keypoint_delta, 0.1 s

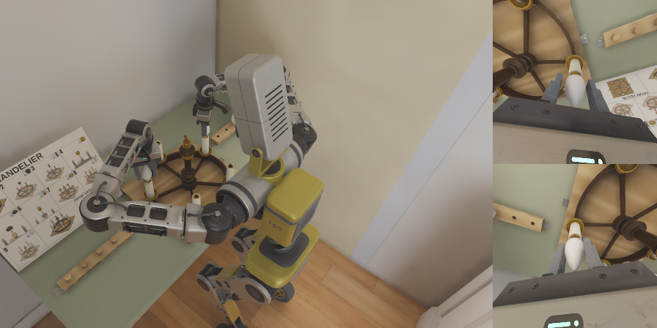R -85 961 1047, 0 100 1, -10 1 -99, 33. L -270 967 805, 0 100 0, -94 0 -35, 46. Base. Camera 1147, 6 74 67, 100 -8 0

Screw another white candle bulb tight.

R500501501518500482482499514 L500500500517500474482500526 B500500500
